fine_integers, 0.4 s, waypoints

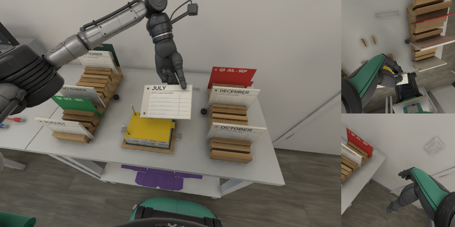R 404 -404 258, 1 1 -100, 100 0 1, 96, tips 15 -12 123, 21 106 124, 4 106 125, -13 107 122, -28 104 102. L 453 22 180, -82 -45 -35, -35 -7 93, 2, tips 14 -39 124, 24 -54 125, 6 -57 125, -10 -43 56, -22 -42 51. Base. Head 8 45. Camera 143 11 464, 59 10 -80, 14 -99 -2
40399,-40388,25801,-22148,-22251,-251,9600,1500,-1204,12307,2110,10564,12424,397,10632,12533,-1252,10668,12163,-2813,10436,10223,45288,2191,18040,16472,-10964,-6376,222,1403,-3852,12405,2358,-5423,12531,644,-5725,12519,-979,-4301,5563,-2197,-4160,5115,0,0,0,1387,7848

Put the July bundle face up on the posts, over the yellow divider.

40398,-40393,25789,-22149,-22252,-246,9600,1492,-1200,12307,2112,10562,12425,393,10631,12533,-1256,10666,12164,-2816,10434,10224,42964,8017,14923,14656,-8495,-9054,0,1761,-5262,11900,2212,-4772,12289,577,-4920,12127,-987,-4320,5528,-2127,-4072,5202,16,15,1,1398,7842
